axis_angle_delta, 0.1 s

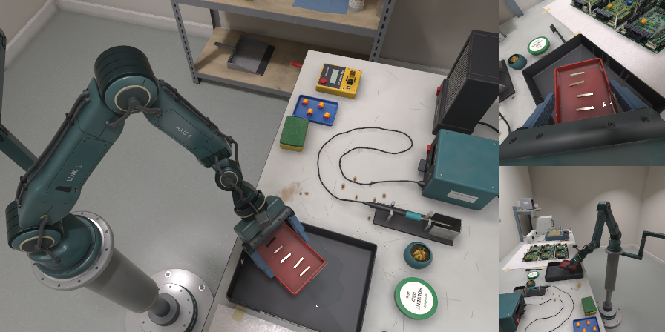R 416 -216 87, 23 -71 -67, -95 -30 0, 99. Camera 286 -428 892, 17 48 -86, 90 -43 -7

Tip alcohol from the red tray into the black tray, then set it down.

position: 0.8 1.3 0.0; rotation: -0.84 -0.53 -0.07 0.1; gripper: 9.6
